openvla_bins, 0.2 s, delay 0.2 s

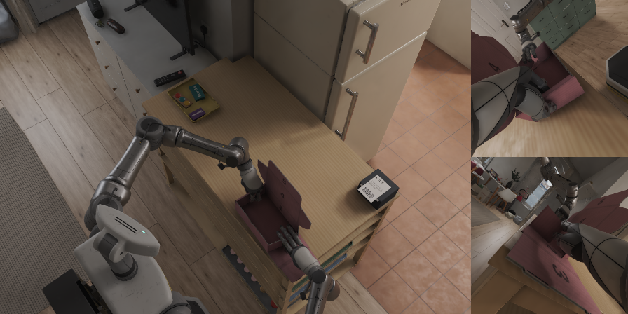R 223 381 1834, -19 -1 98, -49 -87 -10, 39, tips 30 104 101, 29 155 104, 5 165 110, -19 157 105. L 63 161 1910, 4 54 84, -55 -69 47, 3, tips 17 -43 132, 24 -62 134, 6 -62 132, -11 -47 60. Base. Camera 2549, -2 -55 -84

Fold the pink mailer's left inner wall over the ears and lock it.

128 128 128 128 128 128 60 128 128 128 128 128 128 128 128 128 128 128 128 128 129 130 128 128 128 0 128 130 129 128 127 129 128 127 129 128 128 128 128 128 128
